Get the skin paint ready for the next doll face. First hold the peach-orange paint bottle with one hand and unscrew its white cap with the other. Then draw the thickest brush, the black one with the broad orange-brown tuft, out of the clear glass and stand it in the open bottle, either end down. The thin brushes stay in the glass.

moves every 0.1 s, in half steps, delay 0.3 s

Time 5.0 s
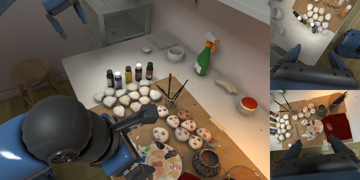C547 R500601297540587528550505414094e404574256 L442593415533594496436519425094e365567370

hold
R499500502503496499500 L502500496504512500500
R496502505504492500466 L503502493511528500460
R491508511509486500500 L505502483517548501460
R486514518512480497500 L510504472523568502460
R481520522515474496500 L515508461528584501500
R474526528519472496500 L520510450530596502500
R472528534520470494500 L522512444531602503500
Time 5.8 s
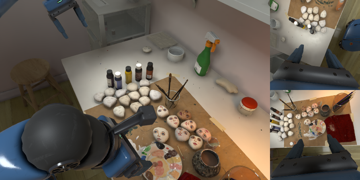C547 R497603300537584540562510422061e401574255 L444594410531595496411527464055e366567368

R469532536520470494500 L521514442531604503500
R466532537520472494500 L522514440529604504500
R466532537521472492500 L524512441527604503500
R466534537522472490500 L524512441525606502500
R466534537523474488500 L524512441524606504500
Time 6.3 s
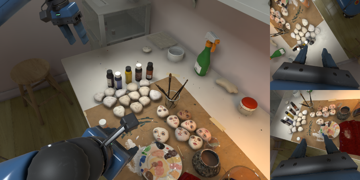C547 R489612310527572564581519445060e396575253 L450598394524597497424521561050e368568362

R466532537523474488500 L524512441523606503500
R467532536523474488500 L524512441521606503500
R468530534524474486500 L524512441520608504500
R468526532524476486500 L524512441520608504500
R473522527525478487500 L524512441518608504500
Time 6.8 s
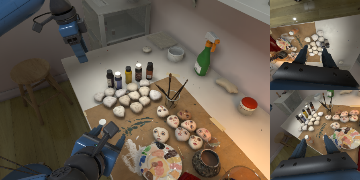C547 R480620319516555582593518469060e394575253 L456601379519598497504502600050e373567357

R477516523526478485500 L522514440515606505500
R482510516524478485500 L522512440515606505500
R488506512524480485500 L524512441514608504500
R490502509524482486500 L524512441511608505500
R494500504518486488500 L524512441511608505500
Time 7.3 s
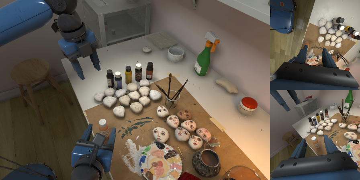C547 R473626327502530595600508496060e400575254 L463605361511599499592490537050e379564352

R497500503512492492500 L522510446509608504500
R497500503506496496500 L517508453507608505500
R496500500503498499500 L512506464506608507500
L509506475504608506500
L505502483502596505500
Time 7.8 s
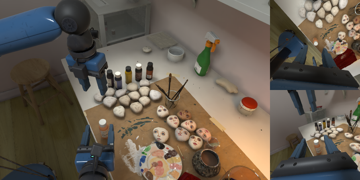C547 R472627328495518598600500505060e409573256 L469608347505600499584495446050e387560346

L503502488501576503500
L502500495501550503500
L501500498499528502500
L501500498500512500500
hold
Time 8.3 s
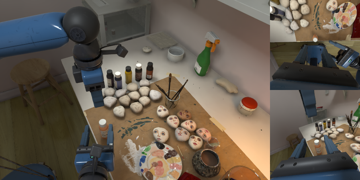C547 R472627328495517598600500505060e409573256 L471609342500600500518500402050e391557344

hold
hold
R499504502 L498504499
R499516502e502516501 L498516499e500518500
R500532500e500534500 L500532500e500534500
R500546500e504542500 L499544502e500542500
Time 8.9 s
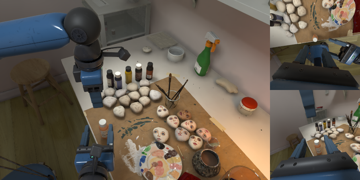C547 R471627328495517598600500505060e409573256 L471610342500600500515500401050e391557344

R500550500e508540501 L502550501e500542500
R500546500e506540501 L500546500e500540500
R500538500e500540500 L500538500e500540500
R498536499e500540500 L498536499e500540500
R498538499e500538500 L498536499e500538500
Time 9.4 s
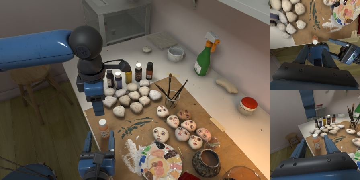C547 R472640328495517598600500505060e410583256 L471623342500600500515500401050e391567344

R498536499e500538500 L500536500e500538500
R500528500e492540499 L500528500e502538501
Re490530498 L500512500e502526501
hold
hold
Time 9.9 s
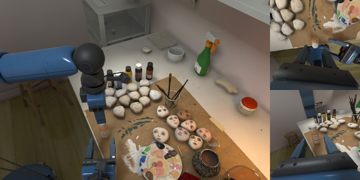C547 R471649328495517598600500505060e409594256 L471632342500600500515500401050e391578344

hold
hold
R500504509 L500506500
R500506520 L500514500
R497508536 L498526499
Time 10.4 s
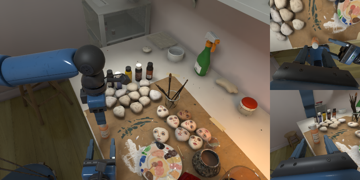C547 R471649328495517598600500505060e409596256 L471632342500600500515500401050e391579344

R494512548500500500484 L499534497500502500486
R494514552 L499536497
R497514551 L499534497
R497510540 L499526497
R498506525 L499516497
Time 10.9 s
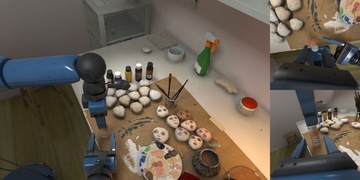C547 R471652340495517598600500505060e413594260 L471640342500600500514500401041e391579344

R498504510
L498502499
hold
R500498500500500500485 L500500500500500500464
hold
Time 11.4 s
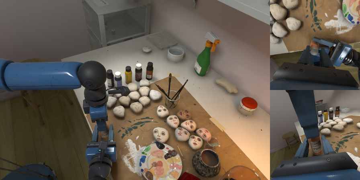C547 R470654345495517598600500505044e416593263 L471643341500600500514500401036e391579344

hold
hold
R497500501501500498496
R499500502
hold
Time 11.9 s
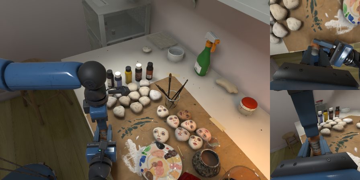C547 R470653345495517598600501505032e416593263 L471643342500600500514500401025e391579344

hold
L501498498498484499500
L501498498498466499500
R499500502498502499500 L501498498500446500500
R499500502500504500500 L501498498500426500500
R499500502500506500500 L499498497498410499500
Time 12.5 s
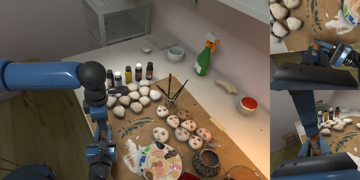C547 R470653345495517598600500505032e416593263 L471643342500600500526500404024e391580344

R499500502498508499500 L499498497498400499500
R499500502500510500500 L499498497500394500500
R499500502500510500500 L501498498500394500500
R500500500498510499500 L501498498498394499500
R500500500498508499500 L501498498498394499500
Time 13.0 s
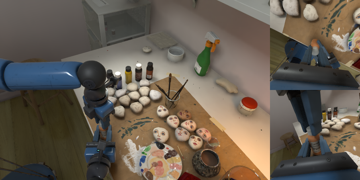C547 R471653345501517599600500499032e412595262 L470643342500600501590500457024e391580344

R499500502500508500500 L501498498500394500500
R499500502500510500500 L501498498500394500500
R500500500498510499500 L501498498500394500500
R500500500498508499500 L501498498500396500500
R499500502501508498500 L501498498500396500500
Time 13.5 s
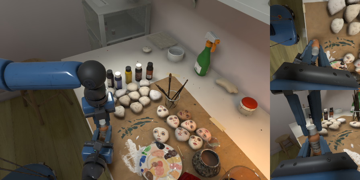C547 R471653345509517598600501490032e406596260 L470643342500600500589500546024e391579344

R501500503501510498500 L501498498500394500500
R499500502498510499500 L501498498500394500500
R500500500498508499500 L499498497498396499500
R500500500501508498500 L499498497498396499500
R500500500498510499500 L501498498500394500500
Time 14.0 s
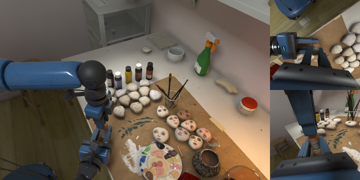C547 R471653345519517597598501480032e402597258 L471643342500600501498499600024e391579344

R499500502498510499500 L501498498500394500500
R499500502501508498500 L501498498500396500500
R500500500500508500500 L501498498500396500500
R500500500498510499500 L500498500498394499500
R501500503498510499500 L500498500498394499500
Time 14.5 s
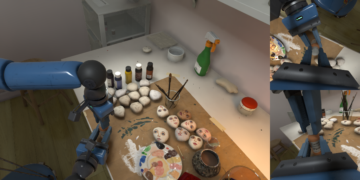C547 R471653345528517595596500472032e398597257 L470642342500600500414500551024e391579344

R502500501500508500500 L500498500500396500500
R500500500500508500500 L499498497500396500500
R500500500500510500500 L499498497500394500500
R500500500500508500500 L499498497500394500500
R502500501498506499500 L500498500500398500500
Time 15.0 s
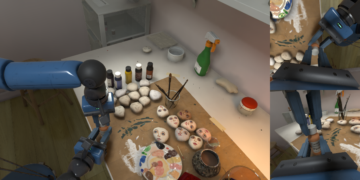C547 R472653345535518592593500464032e395597255 L471642342500600500407500464024e391579344

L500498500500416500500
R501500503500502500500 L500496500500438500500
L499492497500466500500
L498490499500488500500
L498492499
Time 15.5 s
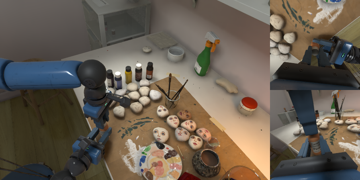C547 R472653345541518590591500459032e394598255 L471642342500600500471500404024e391579344

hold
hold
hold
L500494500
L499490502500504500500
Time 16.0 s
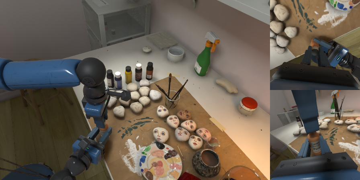C547 R472653345541518589591500458032e394598255 L470640342500600500481500402026e391580344

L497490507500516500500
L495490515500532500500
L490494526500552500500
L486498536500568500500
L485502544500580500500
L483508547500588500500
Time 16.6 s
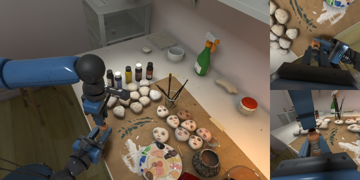C547 R472653345541518589591500458032e394598255 L470638344500600500463500407026e389581345

L484518541500592500500
L488526532500592500500
L492538518500584500500
L496548509500574500500
L498554504500558500500
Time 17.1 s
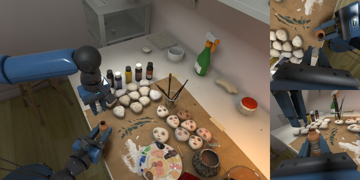C547 R472653345541518589591500458032e394598255 L465642356500600500404500471024e385583350

L499556502500542500500
L500552500501522498500
L500542500501506498500
L500530500
R500500500500500500526 L500520500
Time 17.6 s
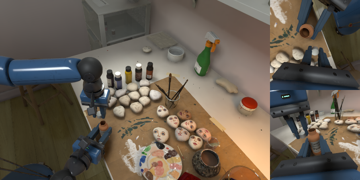C547 R472653345541518589591500458032e394598255 L465655358500600500402500518024e387582350

L500514500
L500512500500500500518
hold
R500498500
hold
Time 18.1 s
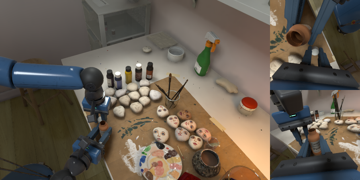C547 R472654345541518589591500458054e394598255 L465663358500600500402500519024e388581350

hold
hold
hold
hold
R496496494 L500486500
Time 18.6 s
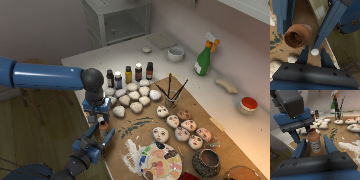C547 R472653345541518589591500458058e394598255 L465663358500600500402500519042e388581350

R493492486 L499470502
R487486475 L499446506
R484480462 L503422508
R482476451497500501500 L515408511500490496500
R487472446492502503514 L526406516498478490500
R499470447489502506500 L539408521495468482500
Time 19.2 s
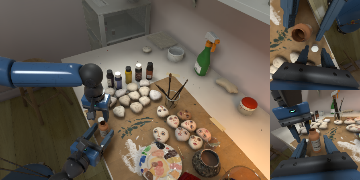C547 R469651339541518589591500458058e388598251 L465651359500600500402500519042e386583351

R511470450486502507500 L550412525492458479500
R517472453481502509500 L561418529489450475500
R518472453478502510500 L569422533484444471488
R518474455481502509500 L572426534480444471500
R515478461483504508500 L572426536477446472500
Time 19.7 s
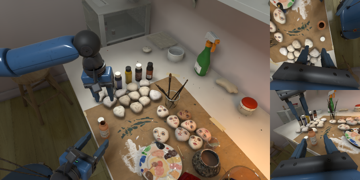C547 R469643326541529587590500457061e376596246 L475628364515599497402515490042e388581354

R510486472486502507500 L570426535475446472500
R505492483489502504500 L570426535471446472500
R503496493495502502500 L572426536466448472500
R501498498 L572426536466452474500
L570424535463454475500
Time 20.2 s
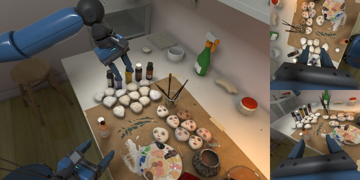C547 R473637315540546579589500455072e374596248 L497605375547588492432530433030e395575360

L570424535459456473500
L568436528460460476500
L565448520463466479500
L550466511472476483500
L533482504481484489500
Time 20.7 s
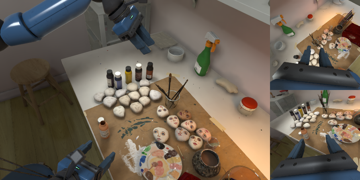C547 R474637315540547579589500455072e374596248 L517585384570570489475510404030e402565367

L520492500489492495500
L507496499
L503498499
L500498500501500498500
hold
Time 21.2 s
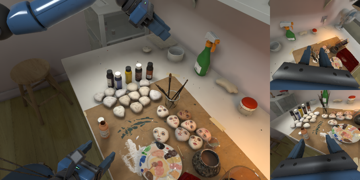C547 R474637315540547579589500455072e374596248 L526580386577562488488495401030e406560368

hold
hold
L500504500
R500498500e500508500 L500508500e500508500
Re498514499 L498512499e500514500
Re498518499 L498516499e500518500
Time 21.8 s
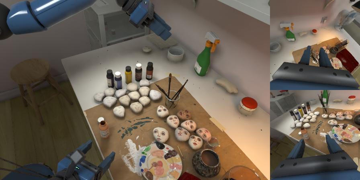C547 R474637315540547579589500455072e374596248 L526580386578561488488495401030e406561368

Re498520499 L500520500e500520500
Re498526499 L500524500e500524500
Re498530499 L500526500e500530500
Re498534499 L500530500e500534500
Re498536499 L500534500e500536500
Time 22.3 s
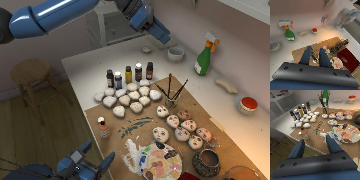C547 R474637315540547579589500455072e373601247 L526586386578562488488495401030e406566368

Re500538500 L500538500e500538500
Re502540501 L500540500e500540500
Re502542501 L500540500e500540500
Re504542502 L500540500e500540500
Re504542502 L498542499e500542500
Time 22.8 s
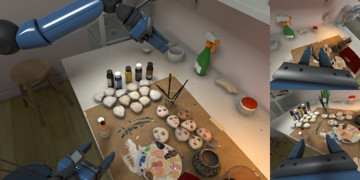C547 R474637315540547578589500455072e373612247 L526595386578562488488495401030e406576368

Re505542502 L498542499e500542500
Re507542503 L500540500e500540500
Re507542503 L500538500e500540500
Re510542502 L500538500e500540500
Re510542502 L500534500e500538500
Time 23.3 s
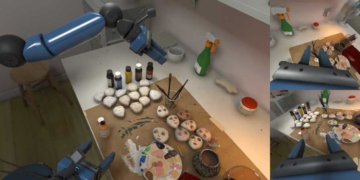C547 R474637315540547579589500455072e374623248 L526607386578562488488495401030e406588368

Re510538502 L500530500e500534500
Re510530502 L500526500e500528500
R500500500e508526501 L498524499e500524500
Re507522503 L498520499e500520500
L500516500e500516500
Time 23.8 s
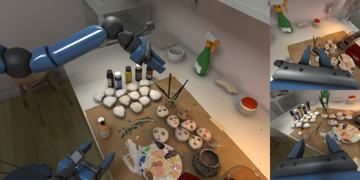C547 R474637315540547579589500454072e377634248 L526617386578562488488495401030e406598368

L500510500e500510500
L500506500e500506500
hold
hold
hold
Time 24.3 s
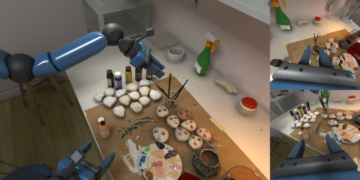C547 R474637315540547579589500455072e378638249 L526621386578562488488495401030e406602368

hold
L510508498
L522518494
L534526493
L543532493500500500491
L538528493
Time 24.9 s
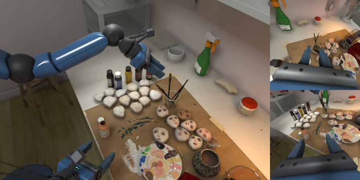C547 R474637315540547579589500455072e378638249 L527622386578562488488495401030e407600368

L526520496
L512510499
hold
hold
L500500500500500500479
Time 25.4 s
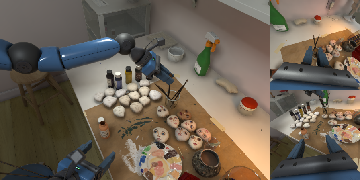C547 R474637315540547579589500455072e378638249 L536630384578562488488495401021e414589368

hold
hold
hold
hold
hold
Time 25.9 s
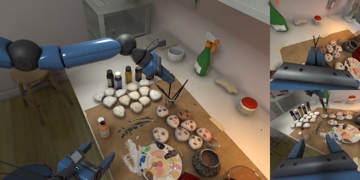C547 R474637315540547579589500455072e378638249 L537630384578561488488495401007e414589368

L498486499
L497472501
L497456503
L494442504
L494422504
L493406506
L491396505
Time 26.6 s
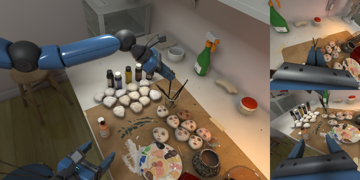C547 R474637315540547579589500455072e378638249 L536620384578561488488495401007e414590369

L489398504
L481404498
L469414486
L450438469
L433462453
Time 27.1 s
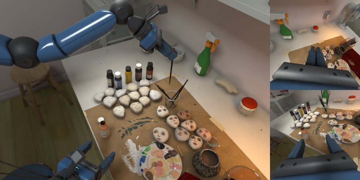C547 R474637315540547579589500455072e378638249 L533593385578561488488495401007e415586370

L425484443
L419500436501504503500
L417512435501506503500
L417518435501510503500
L420524434502514505500
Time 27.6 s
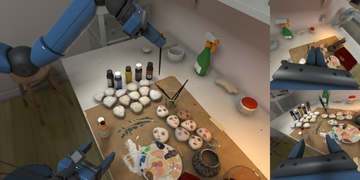C547 R474637315540547579589500455072e378638249 L514583373578562488488496401007e409599364

L420528434504516506500
L420530434504518506500
L419530436504518506500
L421532437505518504500
L424534440503516503500
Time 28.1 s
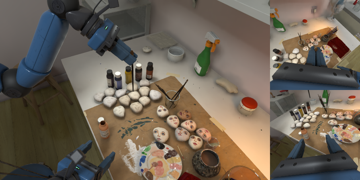C547 R474637315540547579589500455072e378638249 L491589355574565481476498403008e398613357

L442542453502512505500
L462550468503510503500
L481544483
L493534495
L498520499
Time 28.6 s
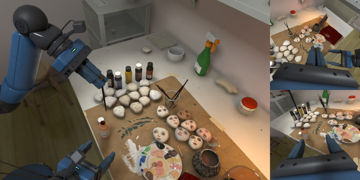C547 R474637315540547579589500455072e378638249 L474600341569568474464500407008e386624351

L500510500
hold
hold
hold
L497510501499500497500
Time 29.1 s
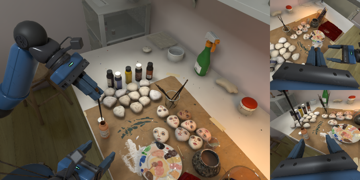C547 R474637315540547579589500455072e378638249 L473605341568568473463500407008e382626351

L495522502498500495500
L495540502497500497500
L497556501
L498564499
R500500500 L500566500
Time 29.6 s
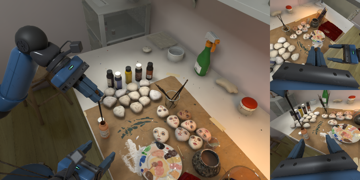C547 R474637315540547579589500455072e378638249 L472612341570566472463500407008e377629350

L500560500
L498552499
L498538499
L500524500500500500523
L500510500
